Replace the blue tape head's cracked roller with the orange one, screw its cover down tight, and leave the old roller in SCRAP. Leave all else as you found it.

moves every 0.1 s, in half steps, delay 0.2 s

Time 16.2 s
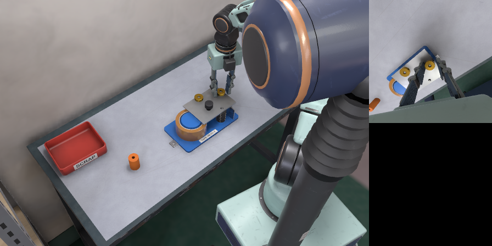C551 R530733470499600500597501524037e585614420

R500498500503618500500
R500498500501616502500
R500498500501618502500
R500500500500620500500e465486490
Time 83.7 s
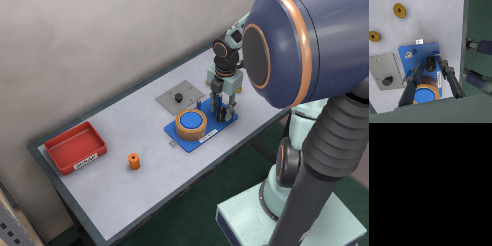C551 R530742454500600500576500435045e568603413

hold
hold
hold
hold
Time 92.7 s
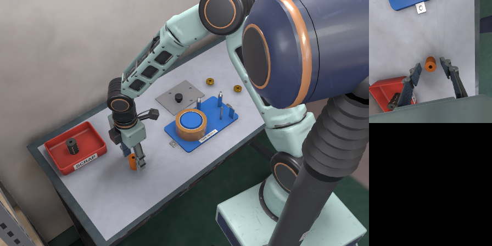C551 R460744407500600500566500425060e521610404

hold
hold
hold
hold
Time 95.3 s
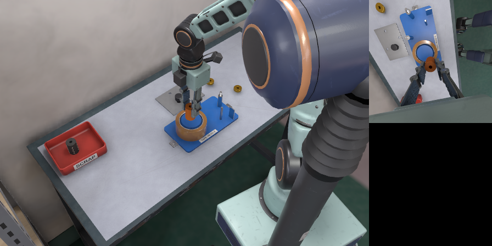C551 R506718438499600500567500426029e561592396

R587506555
R560520539
R529530520
R509526508
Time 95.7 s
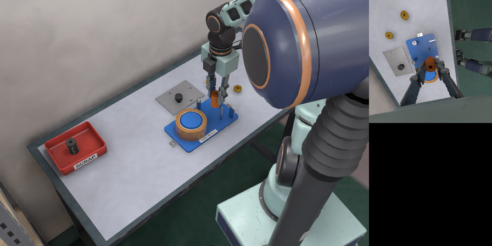C551 R524718450499600500567500426029e569593397

R501512502
R499504498
hold
hold
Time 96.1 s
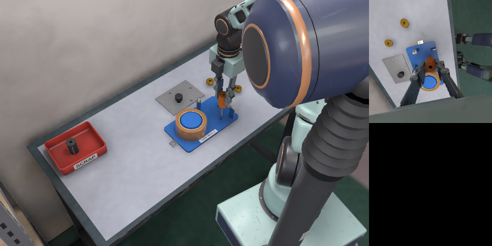C551 R530724454500600500567500426029e570595401

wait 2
R500506500
R498514501
R498518501
R501516502
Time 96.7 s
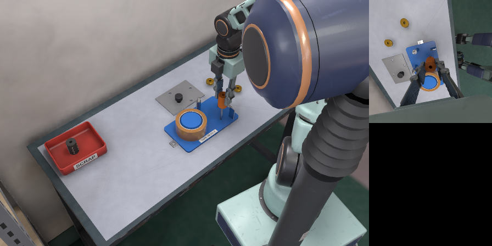C551 R530724454500600500567500426029e570595401

R502516499
R500516500
hold
R500502500
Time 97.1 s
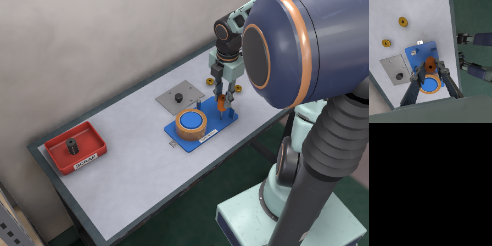C551 R530728454500600500567500426029e570597404

hold
hold
R500518500
R500538500
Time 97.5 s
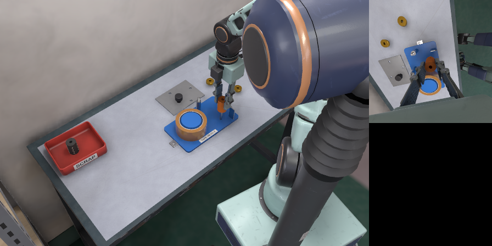C551 R530729454500600500567500426029e570597405

R500550500
R500550500
R502540499
R500526500
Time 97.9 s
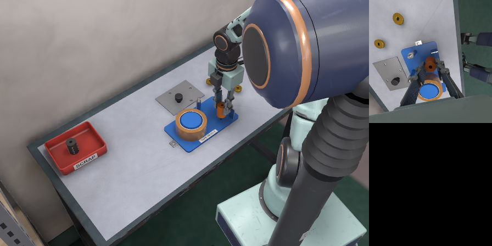C551 R530736454500600500567500425029e569600409

R500510500
hold
hold
R500502500500500500515
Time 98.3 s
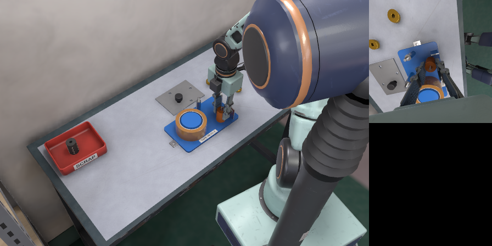C551 R530742454500600500567500426029e568603413

hold
hold
hold
hold
hold
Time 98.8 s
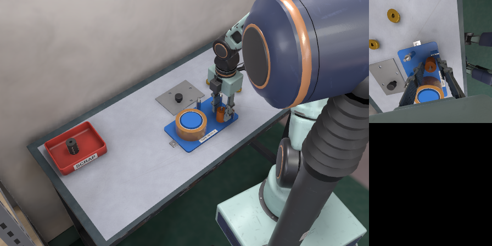C551 R530743454500600500567500426044e568603413

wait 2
R500480500
R500458500
R498438501500496500500
R491430505499490498500
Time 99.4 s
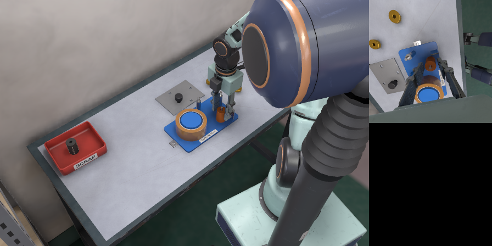C551 R530740454500600500567500425044e568603412

R465434521499480498500
R438446538500472500500
R419472549498470501500
R406492556498472501500
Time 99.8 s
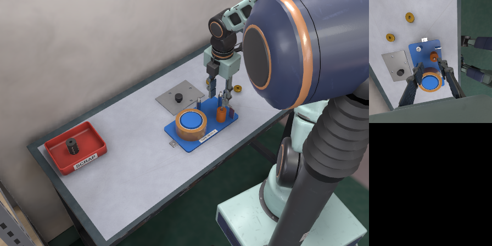C551 R525725457500600501574500433044e569598405

R405506558500474500500
R408514555502472499500
R422538546500470500500
R437562536501468502500
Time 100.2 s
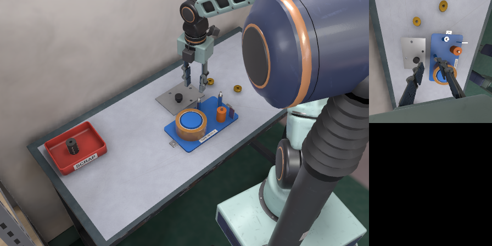C551 R505724469500600499587500451044e562606416

R465564521501476502500
R488550507501484502500
R498530504
R500514503
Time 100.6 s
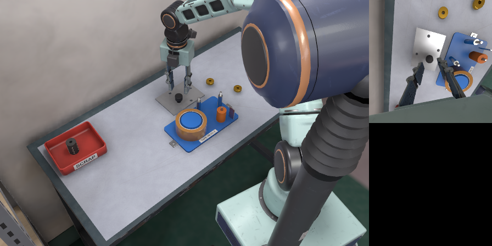C551 R494736475501600499595499469044e553620427

R500504500503500500500
R502502499
hold
hold
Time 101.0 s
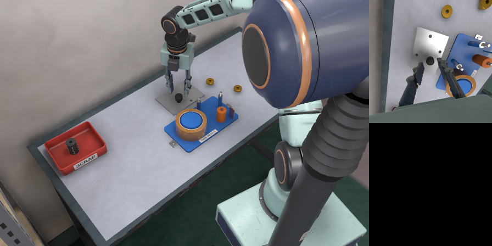C551 R494739475500600500596500471044e553622429

hold
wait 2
R500518500e505514509
R500534500500498500500e503522516
R501542502e497522515
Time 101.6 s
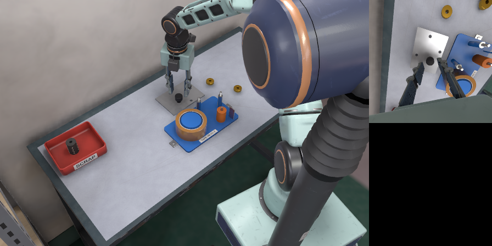C551 R494739475500600500596500471044e553621429

R500538500e493518511
R500524500e497512505
Re498504501
hold
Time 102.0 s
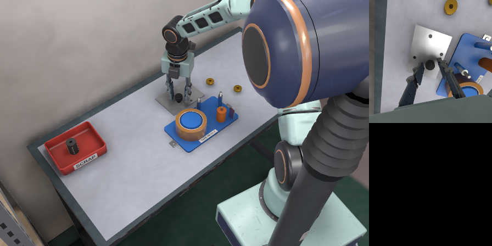C551 R494747475500600500596500472044e552626432

R498498501500500500474
hold
hold
hold
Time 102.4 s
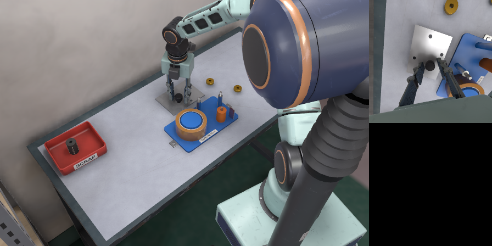C551 R494748476500600500596500472041e552627432

hold
hold
hold
hold
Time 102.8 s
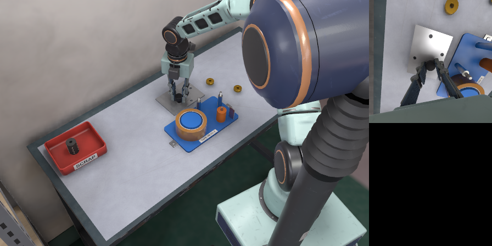C551 R494748476500600500596500472026e552627432

R500484500
R500464500
R500444500
R502434499
R505424496
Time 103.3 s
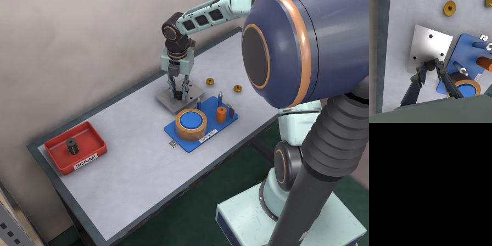C551 R494743475500600500596500472026e553625431

R511420488
R531432472
R553446454
R567468440
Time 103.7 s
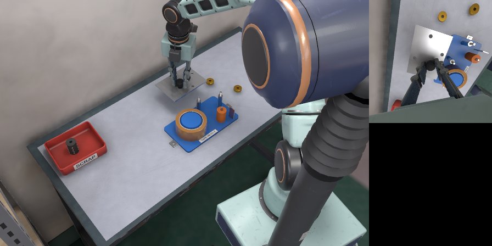C551 R495728474500600500596500472026e556616425

R572488433499502498500
R572500433497502500500
R565506441
R547516459
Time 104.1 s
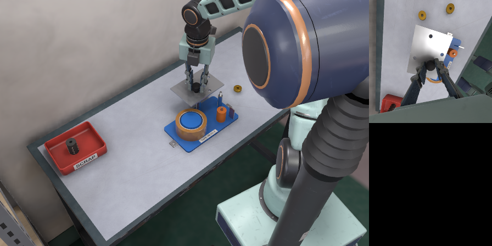C551 R510721461500600501596500471026e565603413

R522526479
R508522494
R502510499
R500502500
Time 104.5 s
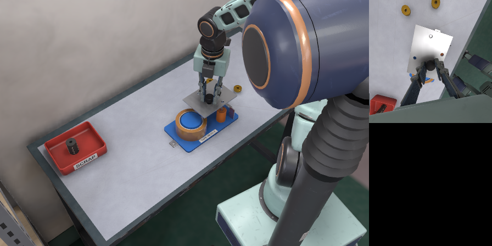C551 R519725453500600500596500471026e570599406

R498502501
hold
hold
hold
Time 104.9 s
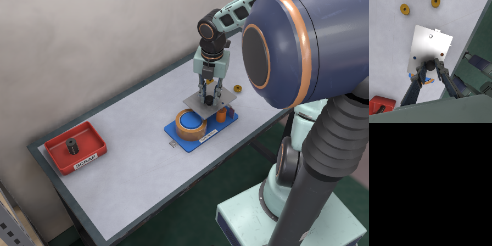C551 R519726453500600500596500471026e570599408

R501504502502502499500
R500512503
R498518501500502500500
R500518500
R500520500
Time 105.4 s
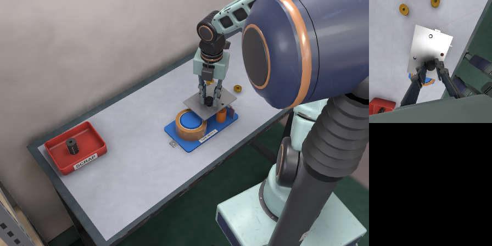C551 R519728453500600500595500470026e569600408

R500522500
R500514500
hold
hold
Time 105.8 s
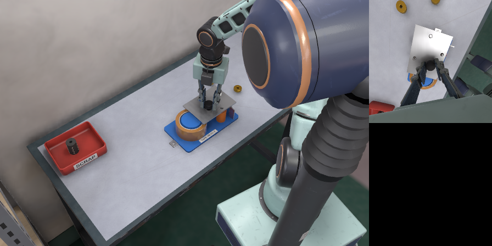C551 R519732454500600500595500470026e568602411

R500502500500500500515
hold
hold
hold
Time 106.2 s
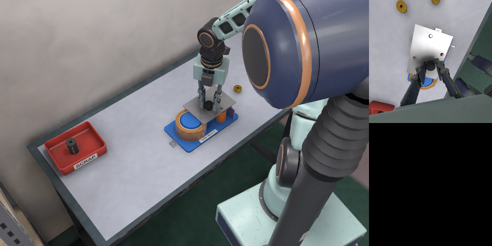C551 R519733453500600500595500470033e569602411

hold
hold
R500480500
R500460503
R502448519500496500500
